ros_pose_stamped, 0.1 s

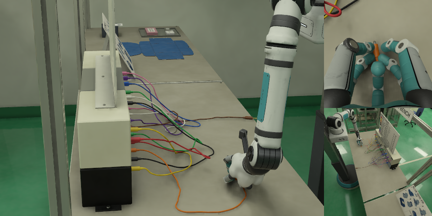R 353 202 12, 4 -76 -65, -61 50 -61, 19, tips 0 -24 147, 23 -8 147, 5 5 141, 13 -17 93, -11 -7 145. Base. Camera 748 1464 716, -12 -93 -35, -99 13 0
pose: {position: {x: 0.3527, y: 0.2021, z: 0.0120}, orientation: {x: 0.302, y: -0.857, z: 0.400, w: 0.119}}
gripper: {position: 0.0195}
thumb: {thumb_x: 0.0000, thumb_y: -0.0243, thumb_z: 0.1468}
index: {index_x: 0.0226, index_y: -0.0080, index_z: 0.1468}
middle: {middle_x: 0.0055, middle_y: 0.0052, middle_z: 0.1414}
ring: {ring_x: 0.0128, ring_y: -0.0172, ring_z: 0.0934}
little: {little_x: -0.0113, little_y: -0.0073, little_z: 0.1452}
base: {forward: 0.0000, left: 0.0000, turn_left: 0.000}

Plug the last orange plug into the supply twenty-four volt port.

pose: {position: {x: 0.3526, y: 0.2011, z: 0.0171}, orientation: {x: 0.303, y: -0.857, z: 0.400, w: 0.120}}
gripper: {position: 0.0160}
thumb: {thumb_x: 0.0000, thumb_y: -0.0245, thumb_z: 0.1469}
index: {index_x: 0.0227, index_y: -0.0080, index_z: 0.1467}
middle: {middle_x: -0.0026, middle_y: -0.0014, middle_z: 0.1349}
ring: {ring_x: 0.0125, ring_y: -0.0173, ring_z: 0.0937}
little: {little_x: -0.0018, little_y: 0.0017, little_z: 0.1385}
